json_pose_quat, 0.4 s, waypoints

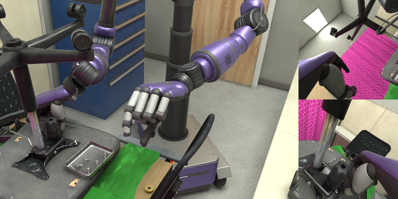R 437 -773 739, 6 -14 -99, -48 -87 9, 4, tips 29 60 195, 35 105 198, 6 76 130, -17 70 116, -37 68 104. L 812 -475 946, 55 -51 -66, -26 64 -72, 45, tips 27 -33 218, 27 -131 220, 11 -76 130, -17 -70 116, -37 -68 104. Camera 1647 -705 1605, -81 26 -52, 29 96 2
{"right": {"position": [0.437, -0.773, 0.739], "rotation": [0.058, 0.966, -0.247, 0.048], "gripper": 0.004, "thumb": [0.029, 0.060, 0.195], "index": [0.035, 0.105, 0.198], "middle": [0.006, 0.076, 0.130], "ring": [-0.017, 0.070, 0.116], "little": [-0.037, 0.068, 0.104]}, "left": {"position": [0.812, -0.475, 0.946], "rotation": [0.219, -0.238, 0.878, -0.353], "gripper": 0.045, "thumb": [0.027, -0.033, 0.218], "index": [0.027, -0.131, 0.220], "middle": [0.011, -0.076, 0.130], "ring": [-0.017, -0.070, 0.116], "little": [-0.037, -0.068, 0.104]}}

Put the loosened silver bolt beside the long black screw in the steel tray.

{"right": {"position": [0.438, -0.773, 0.739], "rotation": [0.057, 0.966, -0.247, 0.049], "gripper": 0.000, "thumb": [0.029, 0.065, 0.195], "index": [0.036, 0.098, 0.198], "ring": [-0.018, 0.070, 0.115]}, "left": {"position": [0.812, -0.475, 0.945], "rotation": [0.219, -0.238, 0.878, -0.352], "index": [0.026, -0.131, 0.220], "middle": [0.011, -0.076, 0.129], "ring": [-0.018, -0.071, 0.115]}}
